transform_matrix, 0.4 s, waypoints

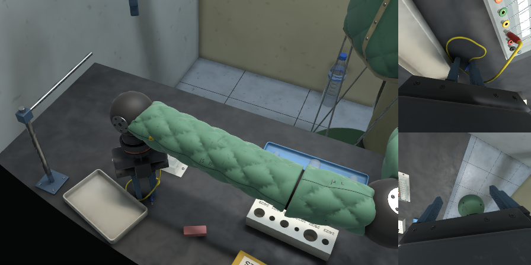R 820 -54 232, 0 0 -100, 0 -100 0, 110. L 845 403 16, -2 20 -98, -100 -10 0, 22. Camera 826 968 802, -12 -67 -73, -99 17 0
right matrix: 1.000 0.000 -0.002 0.820 0.000 -1.000 -0.002 -0.054 -0.002 0.002 -1.000 0.232; gripper: 0.110
left matrix: 0.097 -0.995 -0.025 0.845 -0.974 -0.100 0.204 0.403 -0.205 0.005 -0.979 0.016; gripper: 0.022

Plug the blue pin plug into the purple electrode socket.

right matrix: 1.000 0.000 -0.001 0.820 0.000 -1.000 -0.001 -0.054 -0.001 0.001 -1.000 0.232
left matrix: 0.042 -0.999 -0.011 0.840 -0.953 -0.044 0.300 0.401 -0.300 -0.003 -0.954 0.026; gripper: 0.012
